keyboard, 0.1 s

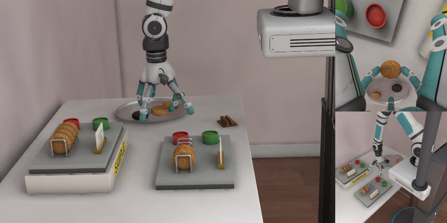R -52 523 1571, 0 100 1, -75 0 67, 158, tips 0 -119 127, 110 -36 131, 19 28 147, -69 94 130, -34 -11 147. Base. Camera 617, -2 32 95, 100 6 0

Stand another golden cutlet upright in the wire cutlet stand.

> d10 r3 s27 e2
